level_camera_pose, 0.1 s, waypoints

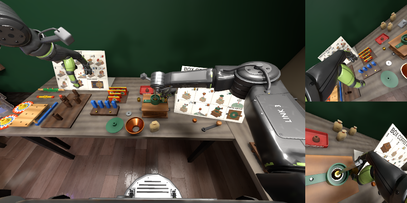R 76 445 448, 0 100 1, 61 -1 80, 17, tips 14 31 124, 24 62 125, 6 63 125, -10 40 60, -21 40 54. L -285 236 357, 0 100 0, -2 0 -100, 75, tips 15 -2 125, 24 -92 125, 7 -92 126, -10 -40 66, -21 -39 60. Base. Head 0 47. Camera 559, 0 73 69, 100 0 0
R519611362500600501561499580017t500500500i500500500m500500500r500500500l500500500 L429559339500600500498500400075t500500500i500500500m500500500r500500500l500500500 B500500500 E500500

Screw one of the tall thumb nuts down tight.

R519611362501600500576500565002t503516495i499495498m501494498 Lm500499500 E498499
